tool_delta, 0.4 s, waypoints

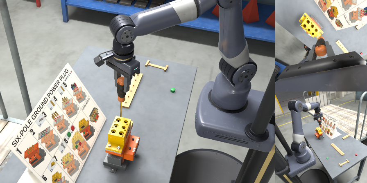R -20 772 870, 0 100 1, -74 -1 67, 31. Base. Camera 1893, 3 68 74, 100 -4 0

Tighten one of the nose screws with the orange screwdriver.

R503498503501500612490 B500500500
